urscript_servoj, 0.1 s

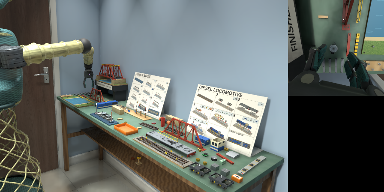R joints 100 4 59 63 115 69 -9, 893 104 100, -1 0 -100, -87 50 1, 64. Torso joints 675. Base. Camera -560 -1681 529, 78 59 -22, 61 -79 3
servoj([1.7455, 0.0713, 1.0229, 1.0973, 2.0027, 1.1998, -0.1543])
rq_move(109)
set_torso([0.675])
set_base([0.000, 0.000, 0.0000])

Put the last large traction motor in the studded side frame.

servoj([1.7304, 0.0696, 1.0142, 1.0961, 1.9882, 1.1781, -0.1494])
set_base([0.000, 0.000, -0.0001])
